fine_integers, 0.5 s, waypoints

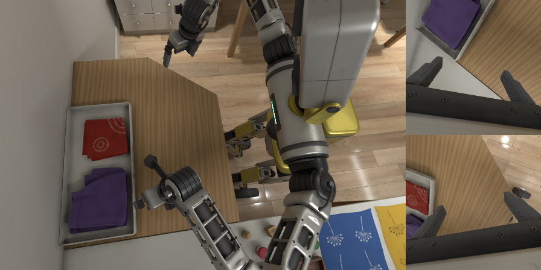R 383 -271 1022, 24 1 -97, -81 -55 -21, 110. L 473 206 1024, 38 2 -93, -85 -39 -35, 110. Base. Camera 397 251 1688, -11 -31 -94, -99 8 8
38285,-27063,102150,-26396,14228,-3107,10977,47268,20584,102373,-24016,15834,-4503,11000,0,0,0

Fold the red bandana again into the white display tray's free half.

done
